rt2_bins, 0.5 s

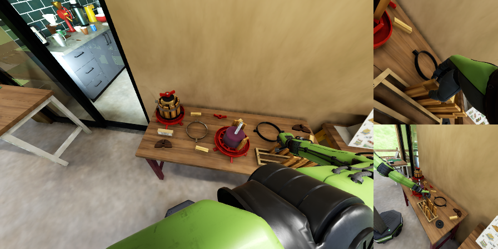R 232 -723 141, -12 -34 -93, 84 -53 9, 26, tips 15 27 124, 24 67 125, 7 68 126, -10 40 66. Base. Head -23 53. Camera 118 -30 841, 56 -24 -79, -39 -92 0

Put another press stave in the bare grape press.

0 128 128 127 128 128 128 214 128 132 128 127 124 128 128 123 128 128 128 128 128 128 128 128 128
